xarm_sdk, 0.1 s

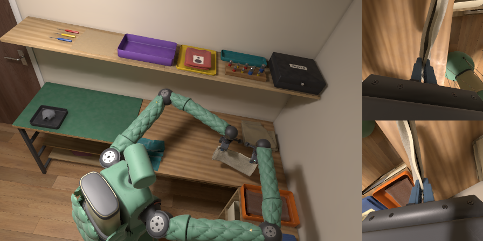R 813 -298 261, 12 7 -99, 89 44 14, 6. L 719 -113 262, 12 7 -99, -88 -45 -14, 7. Base. Camera -272 -527 1547, 52 44 -73, 75 -65 15
right.set_servo_cartesian([813.1, -297.9, 261.3, 172.0, -0.2, 116.5])
right.set_gripper_position(49)
left.set_servo_cartesian([719.2, -112.7, 262.1, -172.2, 0.3, -63.2])
left.set_gripper_position(52)
base.move(0.0, 0.0, 0.0)

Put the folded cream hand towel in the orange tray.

right.set_servo_cartesian([813.0, -297.3, 261.6, 172.0, -0.1, 116.3])
right.set_gripper_position(32)
left.set_servo_cartesian([719.0, -112.0, 262.3, -172.2, 0.3, -63.5])
left.set_gripper_position(31)
base.move(-6.2, 17.8, -6.4)
